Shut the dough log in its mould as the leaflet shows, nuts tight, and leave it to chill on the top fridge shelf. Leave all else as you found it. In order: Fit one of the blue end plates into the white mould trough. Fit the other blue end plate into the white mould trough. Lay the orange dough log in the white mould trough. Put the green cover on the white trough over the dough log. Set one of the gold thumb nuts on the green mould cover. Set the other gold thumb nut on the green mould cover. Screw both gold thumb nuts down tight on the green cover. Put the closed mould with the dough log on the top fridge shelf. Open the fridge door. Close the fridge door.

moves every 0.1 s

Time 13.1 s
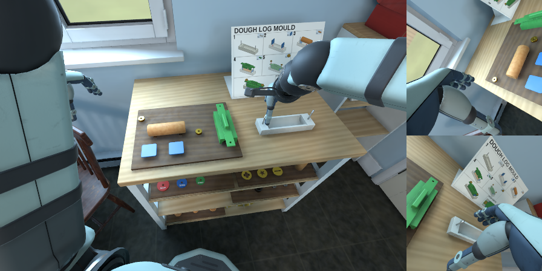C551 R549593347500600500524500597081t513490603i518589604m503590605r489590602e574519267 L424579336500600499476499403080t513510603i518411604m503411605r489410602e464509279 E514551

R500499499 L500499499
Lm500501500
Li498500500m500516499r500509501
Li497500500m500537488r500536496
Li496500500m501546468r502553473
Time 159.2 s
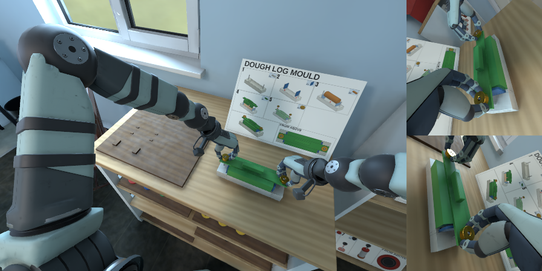C547 R564625319500600500485500599017t511522604i520553605m505551604r492536547e588525251 L518624340499600500400499502018t512477604i520446605m505446605r491464546e449530313 E524547

R498499500501552500500t505516495m500496498 L500499499500552500500
R498499500501551500500 L500499498500552500500
R498500500500551500500 L500499498500552501500
R498500500500553500500 L501499498500553501500
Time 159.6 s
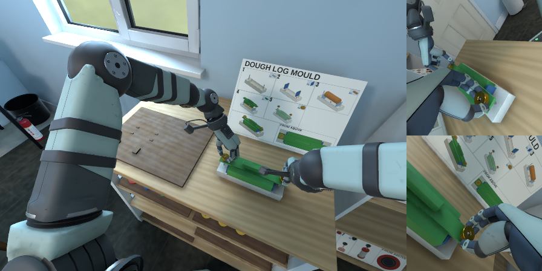C547 R564624319500600500557500582017t511523604i520554605m505552604r492536547e566522260 L518624340500600500430500572018t512478605i520446605m505446605r491464546e461537317 E524547

R499500500500554500500 L501499497500553501500
R499500500500553500500e469525525 L502499497500552501500
R498500499500554500500e481533527 L502499497500553501500
R498500498499550500500t506515496i498490497m501495499 L502499497500549501500
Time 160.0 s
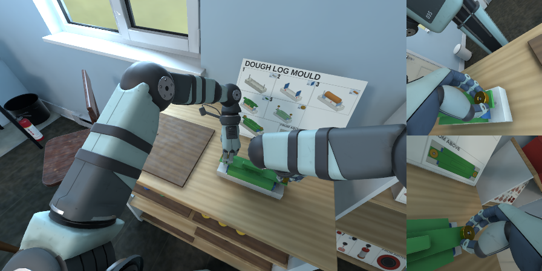C547 R564624320501600501599499517017t511523604i520554605m505552605r492536547e553531270 L518624340500600500501500600018t513478605i520446605m505446605r491464546e478545317 E524547

R498500498499539501500 L502499497500539501500
R498500498500526501500e491523514 L501499497500526501500
R498500498500513500500 L501499497500512501500
R498500499
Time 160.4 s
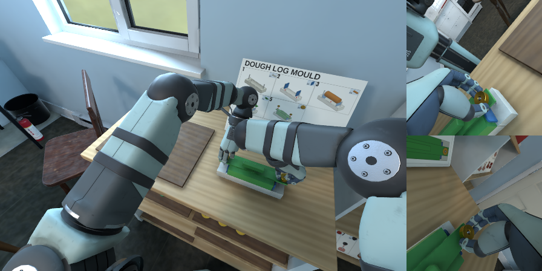C547 R564624319501600501597499476018t514523604i520555606m506552605r492536547e548539275 L518624340500600499542501591018t513478605i520446605m505446605r491464546e486548314 E524547

L501499497501500500500
hold
R499500499500500501500t502514496i498488496
Rt501509498i499493498m500497499 Lt500490497i499504499m500505498
Rt500502500i500499500m500499500 Lt500498500i500501500m500501500
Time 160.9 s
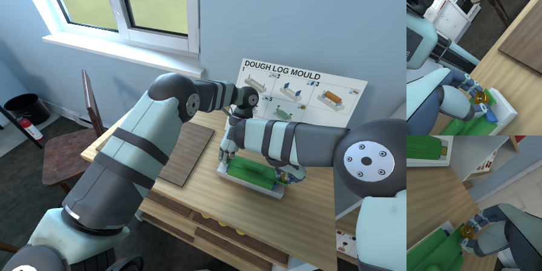C547 R564624319501600501597499475019t514522604i521556606m506552606r492536547e548539275 L518624340500600500542501591019t513478605i520446605m506446606r491464546e487548314 E524547

Rt501500500i500501500m500501500 Lt500501500i500499500m500499500
Rt500499500
Ri499500500m500501500 L501499498500499500500t499500500i500499500m500499500
R500500499500499500500t500499500i499500500m500501500 Lt499501500i500499500m500499500
R500500499500495500500t500496500i500504500m500504500 L500500499500495500500t499504500i500496500m500496500
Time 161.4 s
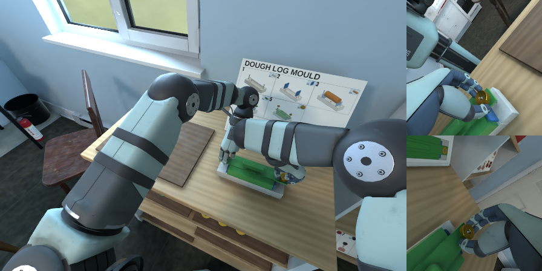C547 R563624320501600501597500476022t514521604i520558606m505554606r492536547e548539275 L518624340500600500541501591023t513480605i520444605m506445606r491464546e487548314 E524547

R500500498500486500500t500494500i500506499m500510499r500499503 L500500499500485500500t499506500i500493500m500493500r500501504
R500499498500475500500t499495500m500510499r500499504 L499499499500472500500t500503500i500495500
R500499499500461500500i500502500m500505500r500500505 L499499498501459499500r500501504
R500499499500453500500t499499500m500500501r500499505 L499499498501449499500r501501504
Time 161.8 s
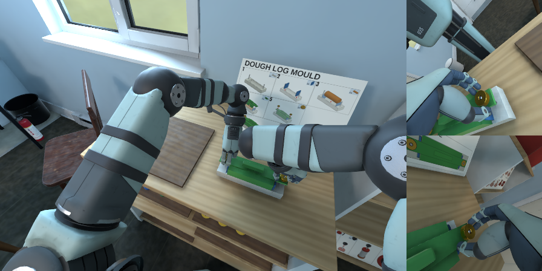C547 R563624319501600500600499503034t513516604i520563605m506564605r492535550e553533271 L518624339500600500512500599033t512484605i520438605m506438606r491465550e478545317 E524547

R499499498500450500500t499500500i500499500m500498500r500499504 L499498499500446500500r501501504
R500499498500449500500r500499503e526477478 L500499499500446500500r500501504
R501499499500450500500 L500499499500447499500e457483498
R501498499501450500500 L500499499500446499500
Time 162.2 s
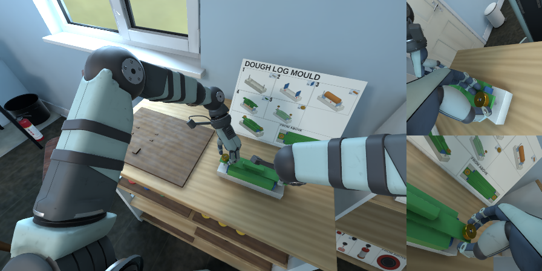C547 R563624320501600500564500577033t513516604i520562605m506562605r492534555e565523262 L519624339499600500430500571033t513484605i520438605m506438606r491466555e461537317 E524547

R501499499501450501500 L500499500500446499500
R502499499500449500500 L501499500501445499500
R502499499500449500500 L501499499501445500500
R502499499500449500500 L500499499501446500500
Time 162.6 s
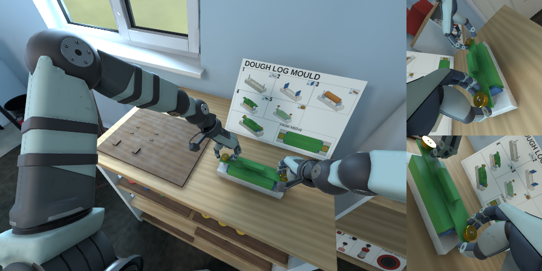C547 R563624319501600500495500600033t512516604i520562605m506562605r492534555e587525251 L518624339499600499400499499033t513484605i520438605m506438606r491466555e448530313 E524547

R502499500501448500500 L500499500501446499500
R501499500501448500500 L501499500501446499500
R501500499500451500500 L501499500500448499500e536487488
R501500499500452500500 L501498500500452499500
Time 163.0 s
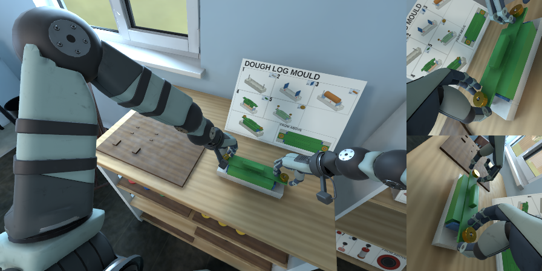C547 R563624320500600501428500570033t512516604i520562605m506562605r492534555e596532250 L518624340500600499431499428033t513484605i520438605m506438606r491466555e457523307 E524547

R500500499500452500500 L500498500501461500500
R499500499500453499500 L500499499501471500500
R499499499500461499500 L500500499500484499500
R498499499499472500500
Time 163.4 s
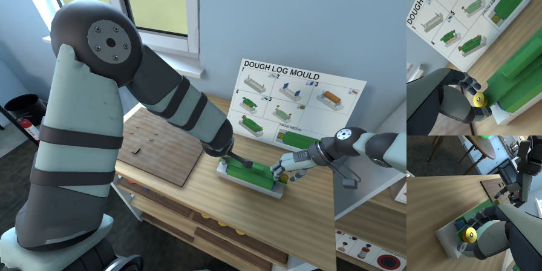C547 R563624320500600501401500510033t512516604i520562605m506562605r492534555e591537259 L518624340500600500468500405033t513484605i520438605m506438606r491466555e470521302 E524547

R498499499499485500500 L499499499500499500500
hold
hold
hold
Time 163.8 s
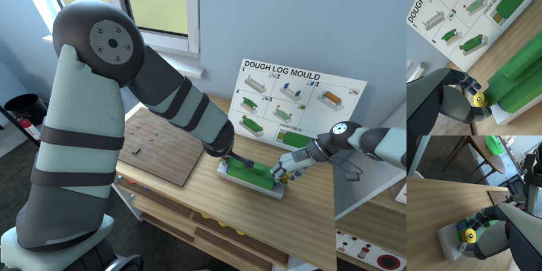C547 R563624320500600500400500497033t512516604i520562605m506562605r492534555e590539262 L518624340500600500469500405033t513484605i520438605m506438606r491466555e471521301 E524547

hold
R499500500 L499500500t500498500m500501500
R499501502t500504500i500496500m500497500 L498501500t500495500i499504500m500505500
R498501504t500505500i500495500m500495500 L498501500t500494500i499505500m500506500
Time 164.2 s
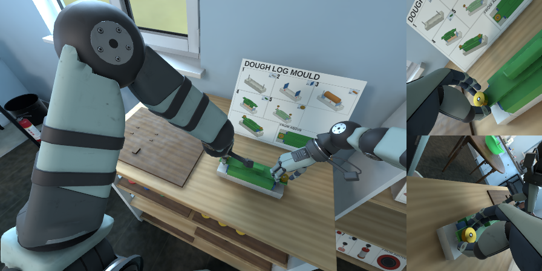C547 R563625320500600500400500497030t513518604i520560605m505560605r492534555e590539262 L518624340500600500469500405028t513481605i520440605m506441606r491466555e471521301 E524547

R498501503t500505500i500495500 L498501500t500494500i500505500m500506500
R499500501t500504500i500495500m500495500 L499500500t500494500i500505500m500506500
Rt500499500i500495500m500495500 Lt500500499i500505500m500506499
Ri500495500m500495500 Li500505500m500501499
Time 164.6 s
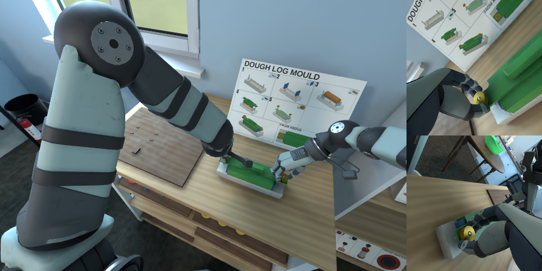C547 R563625321500600500400500497023t513520605i520555606m505555605r492534555e589540263 L518625340500600500469500405021t513479605i520445606m506445606r491466555e471521302 E524547

Ri500499500m500495500 Lt500494499i500501500m500503499
Rm500495500 Lt501486497i499502499m499505498r500500499
Rt500504499i499497499m500499499 Lt501484497i499504499m499507498r500500497
Rt500510498i499494498m500497498r500500499 Li499505498
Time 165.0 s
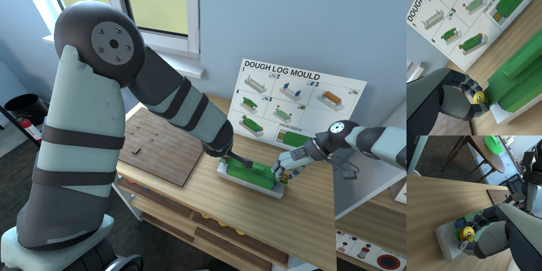C547 R563625321500600500400500497021t513519604i520553605m506552605r492534555e589540263 L518625340500600500469500405019t513477605i520445606m505446606r491466553e471521302 E524547

Rt501513497i499493498m499495497r500500497 Lt501487496r500500498
Lr500500498
Rt501511498r500500498 Lr500500498
R500499499500502500500r500500498
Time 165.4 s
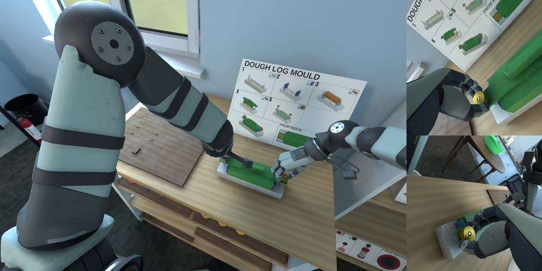C547 R563625321500600500400500498019t513521604i520553605m505552605r492534552e589540263 L518625340500600500469500405018t513477604i520446605m505446606r491466551e471521302 E524547

R500499499500511500500i499493498r500500498 Lr500500498
R499499499500522500500t501511497r500500498 L500499499500502500500
R499499500500535500500r500500498 L500499499500512501500t500487497r500499498
R499499500500544500500t502512497r500500498e515488477 L499499499500524501500
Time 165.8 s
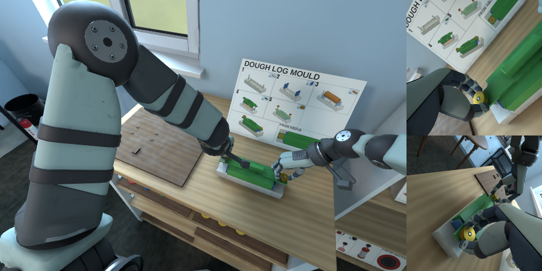C547 R563625321500600500407500537019t512521604i521552605m505551605r492534549e592537258 L518625340499600500457499410018t513477605i520446605m505446606r491466549e469521302 E524547

R499499499500548500500i498493498r500501498 L499500500500538500500e468502509
R499499499500548500500t503514497m500494498 L499500500500548500500r500499499e467504509
R499499499500548500500t503515496i498492498 L498499499500553500500t500486496
R499499500500550500500r500501499 L499500499500556500500t500485496i499506499m500508497r500499499
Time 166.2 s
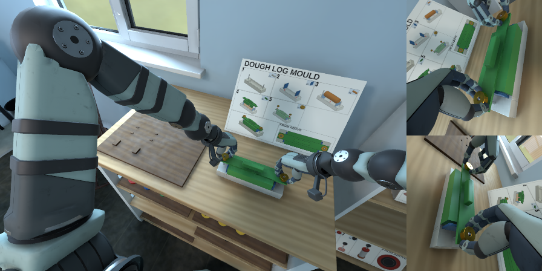C547 R563625321500600500454500589018t511521604i520552605m505551605r492535548e595531250 L518625340499600500409499458018t513477605i520445605m505446606r491464548e455523307 E524547

R498500500500550499500 L499500499500557500500t500483495i499507498r500499499
R498500499500549499500t504515496 L499499499500556500500m500509496
R498500499501541500500 L499499499500546500500
R499500500501531500500 L499500499500535501500t499488497i500505499m501506498
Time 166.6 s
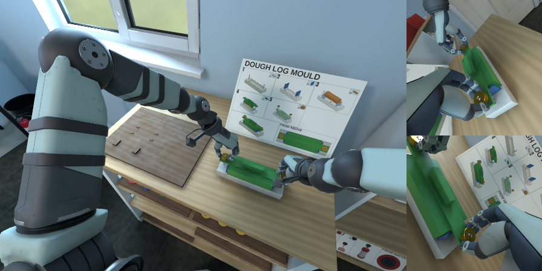C547 R564625321500600500512500599018t510521604i520551605m505551605r492536547e583525254 L518625340500600500403500524018t514477605i519445605m505446606r491464547e454530313 E524547

R499499500500517500500 L500499498500520501500
Rt507516496 L500499498
R499500499500501500500 Lt498487496m500507497
Lt498485496i499506498
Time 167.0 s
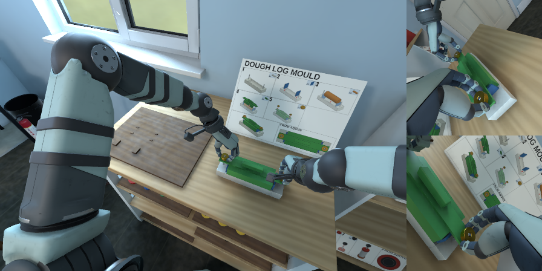C547 R563625321500600501527499596018t510521604i520551605m505551605r492536547e578524256 L518625340500600500409499541018t514477605i520446605m505446606r491464547e456532314 E524547

Lt498483495i499507498m500508497
Rt505513497i499494498m500495498 Lt498482495
Rt502505499i500498499m500498499
Rt500499500i500501500m500501500
hold
Ri500501500m500501500
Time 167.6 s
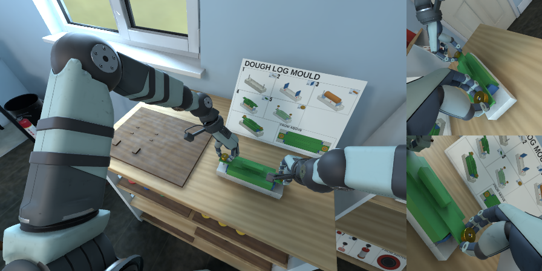C547 R563625321500600501527499596021t510519604i520552605m505553605r492536547e578524256 L518625340500600500409500541018t514477605i520446605m506446606r491464547e456532314 E524547

Rt501500500i500501500m500501500
R500500499500498500500t501498500i500503500m500503500
R500499499500484500500t501494500i500509500m500509500r500499502
R500499499500468499500t502494500i500512500r500499504
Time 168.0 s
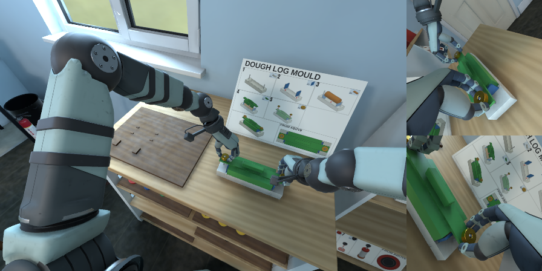C547 R563625321500600500511500599031t510515604i520558605m505559605r492535548e581524255 L518625340500600500409500541018t514477605i520446605m506446606r491464547e456532314 E524547

R501499499500459500500t502498500r500499505
R502499499500459500500t502501500i500502500r500499505
R501499499501473500500t501503500r500499504
R500499499501489500500
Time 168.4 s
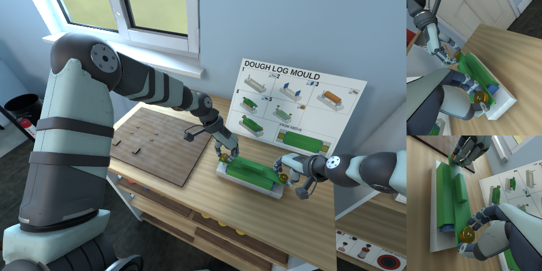C547 R563625321500600500465500594035t512515604i520563605m505563605r492534554e592528250 L518625340499600500409499541018t514477605i520446605m506446606r491464547e456532314 E524547

Ri500499500r500500502
hold
Ri500499500m501499500
R501499498t500504500i500496500m501495500
R501499497499500500500i500495500
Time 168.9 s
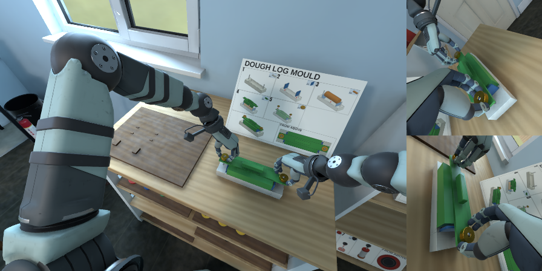C547 R563625321500600501464500593031t513517604i520561605m506561605r492534556e593529250 L518625340500600500409499541018t514477605i520446605m506446606r491464547e456532314 E524547

Rt500504500i500495500m500495500
Rt500504500i500495500m500495500
Ri500495500m500495500
Rt500499500i500495500m500495500
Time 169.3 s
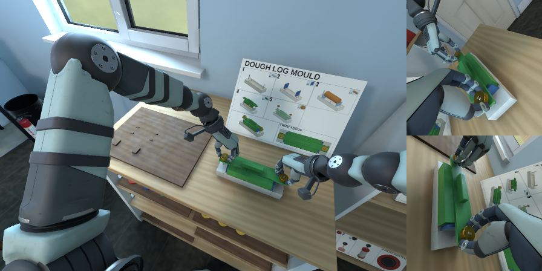C547 R563625321500600500464501593021t513521604i520555606m506554605r492534556e593528250 L518625340500600500409499541018t514477605i520446605m506446606r491464547e456532314 E524547

Rt499500500i500499500m500499500
Rt501508499i499497499m499497499r500500499
Rt501517496i499494498m499495497r500500497
Rt502521493i498491497m499492496
Ri498490497r500500497
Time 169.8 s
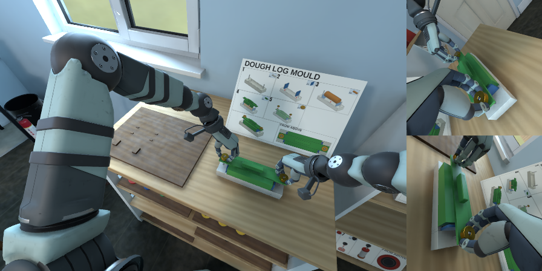C547 R563625321500600499464501593018t513523604i520554605m505553605r492534553e593528250 L518625340500600500409499541018t514477605i520446605m506446606r491464547e456532314 E524547

Rt502520494i498489497m500491497
Rr500500498
R500499499500501500500r500500498
R500500499500507500500
R500500499500514500500m500491496r500500498
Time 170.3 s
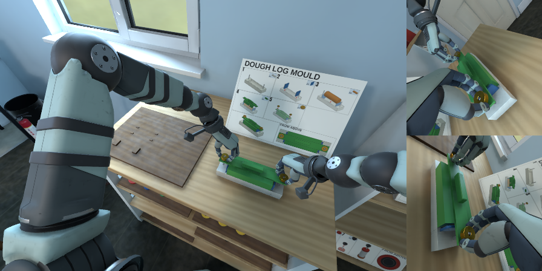C547 R563625321500600500471500596018t512522604i520554606m505553605r492534550e592528250 L518625340500600500409499541018t513477605i520446605m506446606r491464547e456532314 E524547

R500500499500517500500e493498505
R500500499500517500500
R500500499500518500500r500501499
R500500499500518500500 Lt497483495
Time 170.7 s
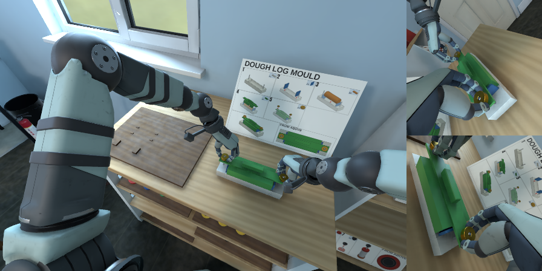C547 R563625321500600500496500600018t510522604i520553605m505553605r492534548e588526252 L518625340500600500409499541018t513477605i520446605m506446606r491464547e456532314 E524547

R500500499500518500500
R500500499500517499500t507520494r499501499
R500500499500513499500
R500500499500509500500
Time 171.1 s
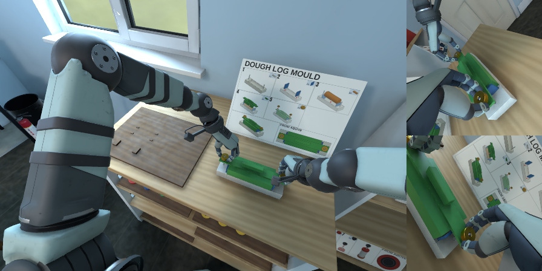C547 R564625321500600500518500598018t508522604i520553605m506553605r491536547e582524255 L518625340500600500409500541018t513477605i520446605m506446606r491464547e456532314 E524547

R500500499500507500500t509521494r500501499
R500500499500506500500
R500500499500506500500
R500500499500506500500t510521493m499490496
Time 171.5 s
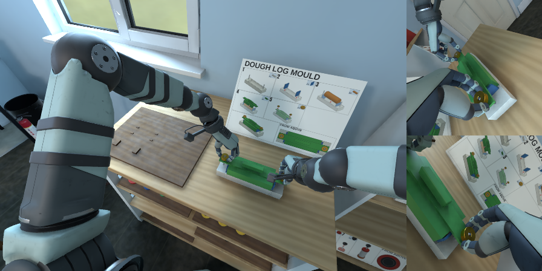C547 R563625321500600500527500596018t508522604i520553605m506553605r491536547e579524256 L518625340500600500409499541018t513477605i520446605m506446606r491464547e456532314 E524547

R500500499500506500500
R500500499500506500500
R499500499500506500500t511521493
R499500499500506500500
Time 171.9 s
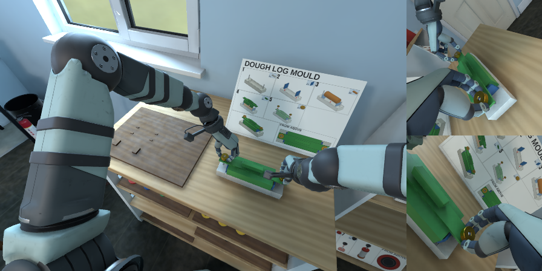C547 R564625321500600500535500594017t509523604i520553606m505552605r491536547e576523257 L518625340499600500409499541018t513477605i520446605m506446606r491464547e456532315 E524547

R499500499500506500500
R498500499500506500500
R498500500500506500500
R498500500500506500500t512520493i498489496
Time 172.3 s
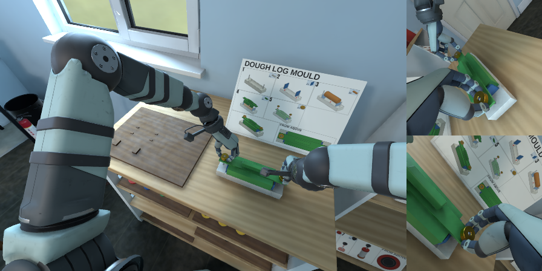C547 R564625321501600500543500590017t509523604i520553606m505552605r491536547e573523259 L518625340499600500409499541018t513477605i520446605m506446606r491464547e456532315 E524547

R498500500500506501500
R500499499500499500500
hold
hold
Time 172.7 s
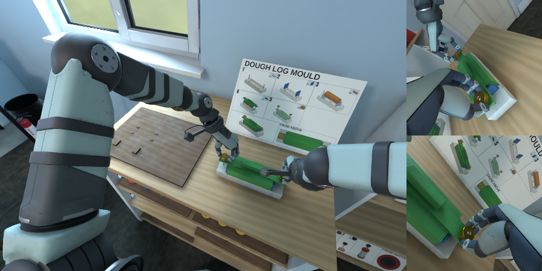C547 R564624320501600499543500591017t511523604i520554605m505551605r491536547e573523258 L518625340499600500409499541018t513477605i520446605m506446606r491464547e456532314 E524547

hold
hold
R499500500500507500500
R499500500500514500500t511520493i498488496m500493497 Lt499483495
R498499500501517500500
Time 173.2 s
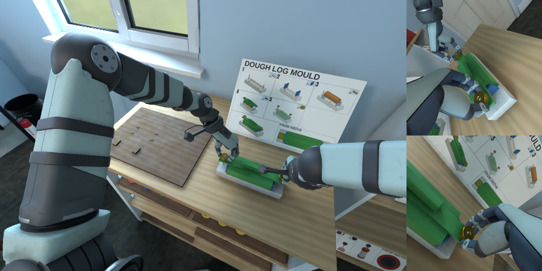C547 R564625320501600499551500586016t511523604i521554605m505550605r491536547e570523260 L518625340499600500409499541018t513477605i520446605m506446606r491464547e456532315 E524547

R498500500501517500500
R498500500500517500500
R498500500500516500500
R499500500500511500500
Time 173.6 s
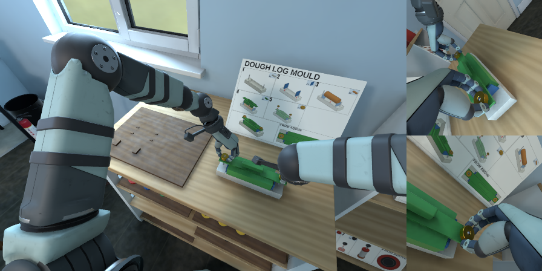C547 R564624320501600499570500572016t510523604i521553605m505551605r491536547e563524263 L518625340499600500409499541018t513477605i520446605m506446606r491464547e456532315 E524547

hold
Rt513521493i497487495
hold
R500499499500500500500
